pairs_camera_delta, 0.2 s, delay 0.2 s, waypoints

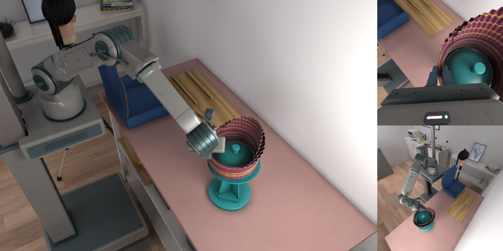R 69 74 1129, 15 18 97, 99 5 -16, 12. Base. Camera 1097, 0 -71 -70

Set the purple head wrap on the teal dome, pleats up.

position x=+0 y=+6 z=+6 rotation rx=-0.1 ry=-0.1 rz=+0.1 grip=+7
